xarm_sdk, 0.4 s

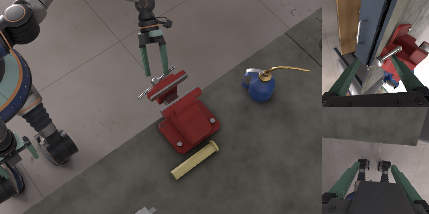R 410 8 1000, 0 0 -100, 0 -100 0, 80. L 329 523 849, 73 -36 -59, 69 36 63, 80. Camera 1016 77 2232, -37 25 -90, 60 80 -3
right.set_servo_cartesian([410.4, 7.7, 999.7, -179.8, -0.1, 0.0])
right.set_gripper_position(850)
left.set_servo_cartesian([328.7, 523.5, 849.2, 132.8, 30.3, 88.8])
left.set_gripper_position(850)

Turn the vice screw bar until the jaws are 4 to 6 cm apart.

right.set_servo_cartesian([410.7, 9.1, 999.2, -179.9, 0.0, 0.0])
left.set_servo_cartesian([325.4, 501.4, 761.6, 133.3, 30.1, 90.4])
